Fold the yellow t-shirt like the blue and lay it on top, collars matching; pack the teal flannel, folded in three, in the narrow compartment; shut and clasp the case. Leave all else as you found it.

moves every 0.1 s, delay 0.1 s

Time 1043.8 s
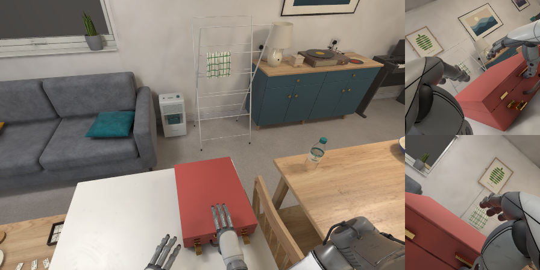C540 R514691338487571570486429569104t514524634i527643617m506644625r484644617e595626301 L472684304523579557470561427104t512490635i526372628m505355625r483354615e430639177 E487540

Rr500502499 L499500499t499506499i500497498
Rm500501500r500502499 Lt499506499m500497498
Ri500500501m500501500 Lm500497498
Ri500499502m500501500
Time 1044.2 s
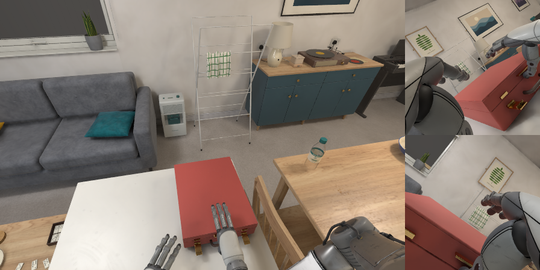C540 R514691338487571570486429569104t514524634i527645615m506646624r484646615e595626301 L472684304523579557470561427104t511497634i526371627m505352624r483354615e430639177 E487540

Ri500500501m500502499
R501499496i501502498m500502499 Lm500499499
R502499491m500502499 L502500500501500499500t500499501m500499500
R503499487 L503501501
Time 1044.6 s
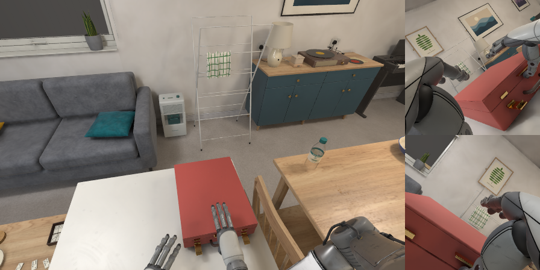C540 R515691338487571570486429569104t514524634i528645616m506648624r484647615e595626300 L472684304523579557470561427104t511498634i526371627m505350622r483354615e430639177 E487540

R504499486m500502499 L505502502t500500501m500499500
R504499487 L506503503501500500500t500502500m500498499
R504499488e502500497 L508504504502500500500t499503500
R506500488500499500500m500501499e504498498 L509505505502501499500t499504499m500498499
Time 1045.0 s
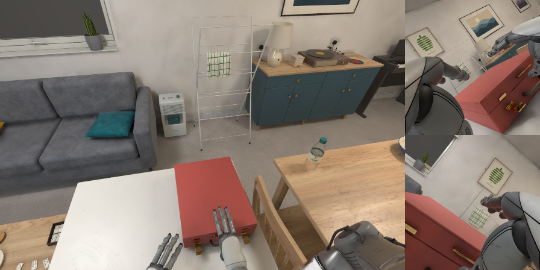C540 R516690332487571570486429569104t514524634i528645615m506650623r484647615e597627298 L474685306524578558470563428104t510499635i526371627m505348622r483354615e434640179 E487540

R511500488500498500500e509496498 L512506506502501499500
R516500489500497500500i500503498m500501500e514493497 L514506507502500499500
R522501491500497500500e517491498 L516507508502500499500t500502500
R524502493500497501500e517489498 L517508508502500499500
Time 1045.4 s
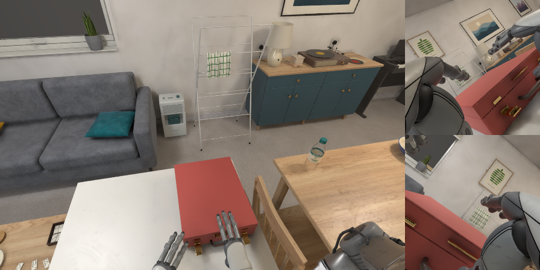C540 R521691328485571569484429569104t514524634i528647614m506651622r484647615e602625297 L479688309525576560471565430104t510502634i526371627m505346621r483354615e439642182 E487540

R524503495500497501500i500498501m500502499e517489499 L518508509502501499500
R523503497500497500500e515489500 L518508509502501499500
R522504498 L518509509t500501499
R520505500500498500500i500499502 L517508508502500499500t500502499
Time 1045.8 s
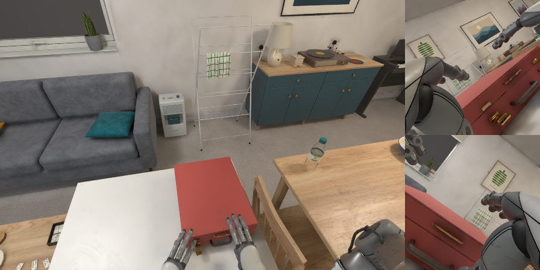C540 R531692326481571568482429568104t514524634i528645615m506653621r484647615e608620296 L487692313527574562471567432104t510504635i526371627m505346621r483354615e446644187 E487540

R520508500500498500500i499498502 L515508507502500499500t500502499
R518508501i499500500 L513508506502500499500t500502500i500497498
R515507501500498500500i500501499 L511507505502500499500t500502500
R511506501 L509505504t500502500
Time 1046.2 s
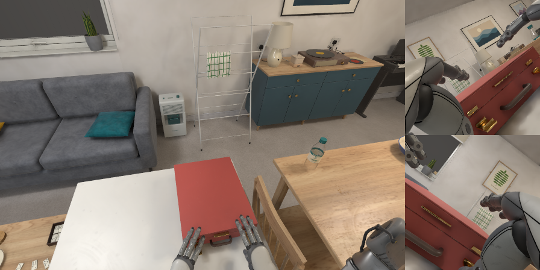C540 R538695327480571568481429568104t514524634i527644616m506653621r484647615e611618295 L492695316527572564472569434104t509506634i526370627m505346621r483354615e451645191 E487540

R507506501 L507505503501501500500t500502500
R504505501 L506504503t500501500
R501504501 L505505502t500497501
R500502501 L503503501501500499500t501493502
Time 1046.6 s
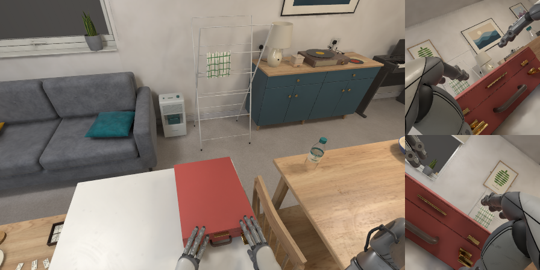C540 R542698328479571567480429568104t514524634i528646615m506653621r484647615e612618295 L496697318528571565471571435104t509508634i526370627m505346621r483354615e453645194 E487540

R500501500
Lt501495501
hold
Lt500500499
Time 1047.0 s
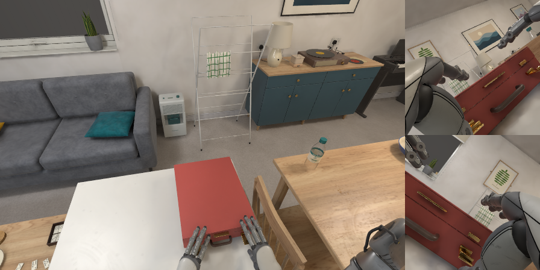C540 R542699328479571567480429568104t514524634i528646615m506653621r484647615e612618295 L497698318529570565472571436104t510501635i526370627m505346621r483354615e454645195 E487540

Lt500502499
hold
Lt499505499
Lt499505499
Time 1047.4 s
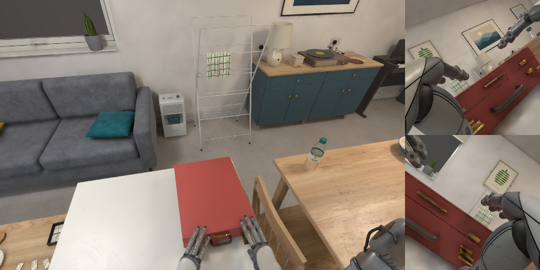C540 R542699328479571567480429568104t514524634i528646615m506653621r484647615e612618295 L497698318529570565472571436104t509507634i526370627m505346621r483354615e454645195 E487540

Lt499505499
hold
Lt500502499
Lt500502499
Lt500502499
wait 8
Li501497498
hold
hold
Li500497498
R499500500e497500504 L500498499
R498502503500500499500 L500496499
R497503506 L499493499t500501500
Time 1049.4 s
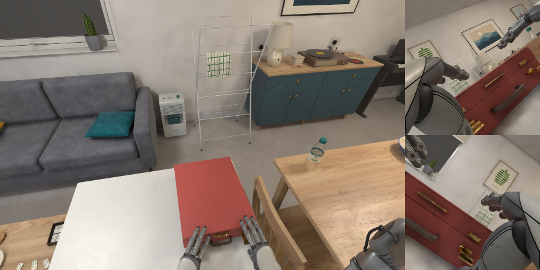C540 R542699328479571567480429568104t514524634i528646615m506653621r484647615e611618296 L497698318529570565472571436104t509509633i526370627m505346621r483354615e454645195 E487540

R498503507501500499500 L499493499
R498502507 L499493499
R498500507 L499493499
R498499508 L499494499
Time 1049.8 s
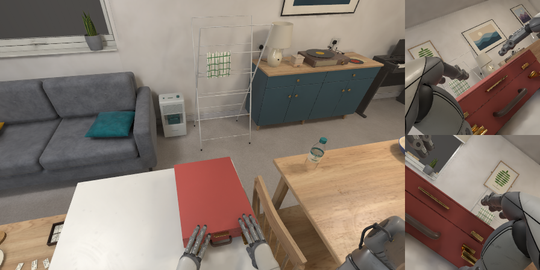C540 R541701332479570568479429567104t514524634i528646615m506653621r484647615e610619297 L497695318529570565472571436104t509510633i526370626m505346621r483354615e454645194 E487540

R498500508
R498499506
R498498504 Li500497498
R499495502
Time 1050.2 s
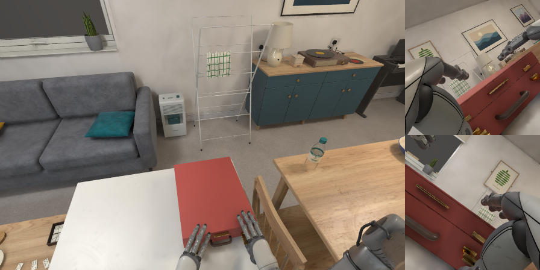C540 R541701335480570568479429567104t514524634i528646615m506653621r484647615e609618298 L497694318529570565472571436104t509510633i526369626m505346621r483354615e454645193 E487540

R499493500
R499492499499500500500
R499491499
R500489499498500499500
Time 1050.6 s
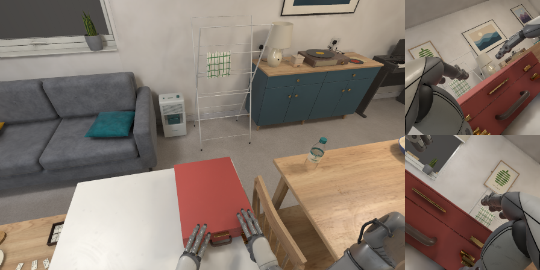C540 R540699335480571567479430568104t514523634i528646615m506653621r484647615e610617299 L497694318529570565472571436104t509510633i526369626m505346621r483354615e454645193 E487540

R499488499498500499500
R499488501498500499500
R499489502498500500500e503491507
R498489503498500500500 Li500497498
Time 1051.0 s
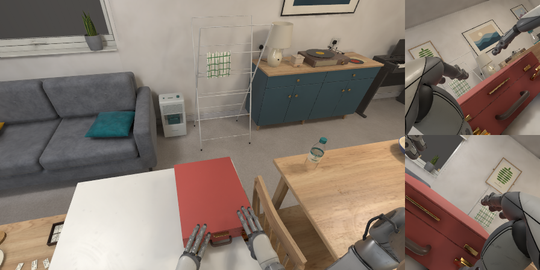C540 R540694336481573565478432570104t514523634i528646615m506653621r484647615e613612301 L497694318529570565472571436104t509510633i526369626m505346621r483354615e454645193 E487540

R498490504498500499500
R498491505498500499500
R498492505
R498493505499500500500 Li501497498
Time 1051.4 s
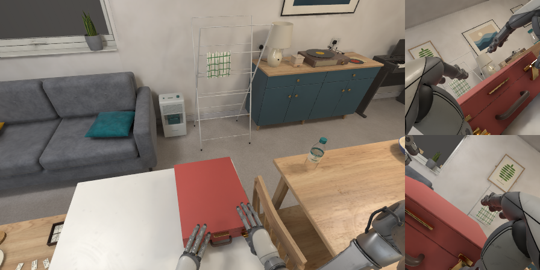C540 R540691338481576563478435572104t514523634i528646615m506653621r484647615e615609303 L497694318529570565472571436104t509510633i526368626m505346621r483354615e454645193 E487540

R498494505499500499500
R498495505499500499500
R499496504499500500500 Li500497498
R499497503499500500500
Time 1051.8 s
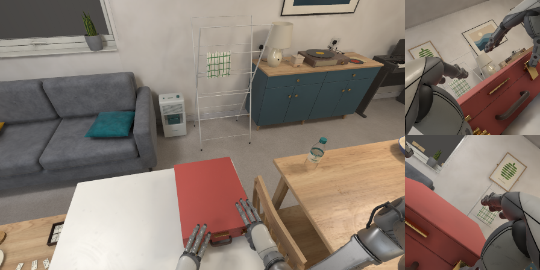C540 R539689340482577562477436573104t514523634i528646615m506653621r484647615e615607304 L497694318529570565472571436104t509510633i527367625m505346621r483354615e454645193 E487540

R499498502 Li500497498
R498498502 Li500497498
R498498502 Li500497498
R499498501499500500500 Li500497498
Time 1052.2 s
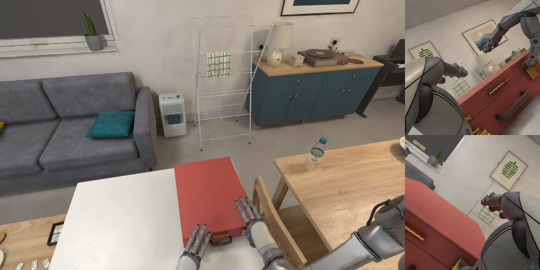C540 R539688341482577561477436574104t514524634i528646615m506653621r484647615e615607305 L497694318529570565472571436104t509510633i527364623m505346621r483354615e454645193 E487540

Li500497498
Li500497498
Li500497498
Li501497498
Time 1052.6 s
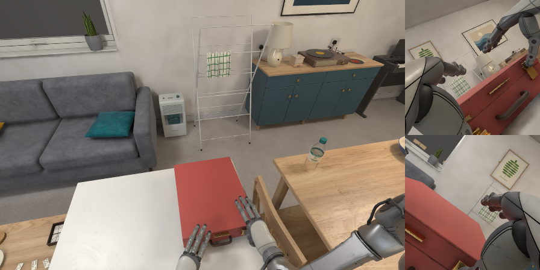C540 R539688342482578560477437575104t514523634i528646615m506653621r484647615e615606305 L497694318529570565472571436104t509510633i527361620m505346621r483354615e454645193 E487540

R499499500 Li501497498
R499499501
Li500497498
hold
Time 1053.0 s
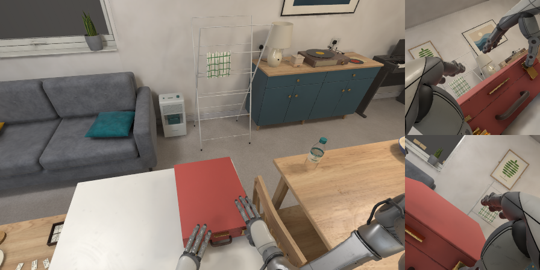C540 R539688342482578560477437575104t514523634i528646615m506653621r484647615e615606305 L497694318529570565472571436104t509510633i528358618m505346621r483354615e454645193 E487540

R499499500
Li500498498
Li500499499
R500499496 L496497497499500500500i497528518m501539514r505533517
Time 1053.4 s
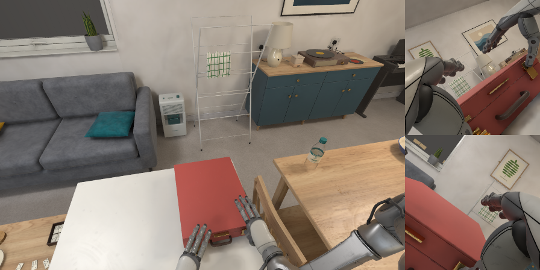C540 R539688342482578560477437575104t514522634i528646615m506653621r484647615e615606305 L497694318529570565472571436104t509510633i528355615m505346621r483354615e454645193 E487540

R500499491501499500500 L490494494498500501500i497528518
R499500486e500502498 L484491492498500501500m501532509
R498500484502499500500 L482489491498501501500i499511505
R497500485502498500500 L481489490498501501500
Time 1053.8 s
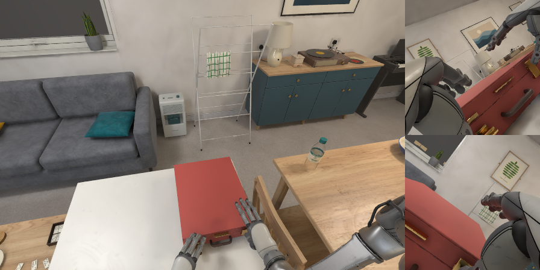C540 R539688338481577561477436573104t514524634i528646615m506653621r484647615e615607304 L491691316528573563471569434104t509510633i525383633m507387635r488386632e448645190 E487540

R495500486 L480488489498501501500
R492500488501498500500 L477486489497500501500
R488501488501498501500 L474484488496501502500t500501500
R482502487501497501500 L471482486495501503500
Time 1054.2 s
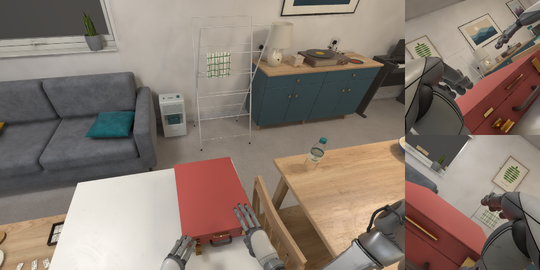C540 R536689333479576562475435572104t514524634i528646615m506653621r484647615e614610302 L482686311527576559469565431104t509510633i525387635m507387636r488387632e436643185 E487540

R475503486502497501500e485515500 L467479484495501503500
R469503485502497500500e480518501 L464477482495501502500
R466504485502497500500e478519500 L462476482495501502500
R466505486501497500500e478519498 L462475482495501502500
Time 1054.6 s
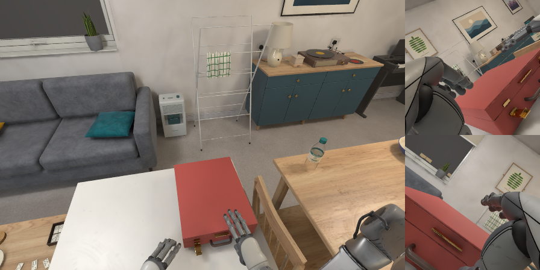C540 R524690328476574563472433569104t514524634i528646615m506653621r484647615e607617302 L468677305525581552465558426104t509510633i525387635m507387636r488387632e417638180 E487540

R468506487502497501500e478518498 L462475482495501503500
R469506488502497501500 L464476482495501503500
R469508488501497501500 L466477483495501503500
R470510489501497501500 L469479485495501502500
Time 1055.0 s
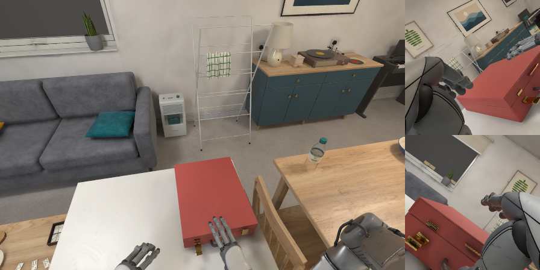C540 R511693323472572563470431566104t514524634i528646615m506653621r484647615e598625300 L453668297522586546462551423104t509510633i525387635m507387636r488387632e398628177 E487540

R471512490501497501500e475516496 L473482487495501502500
R474512491501497501500e476514497 L480486490495501503500
R478511492501498500500e479512497 L487490494495501503500
R484509495501498500500 L493493497496501502500
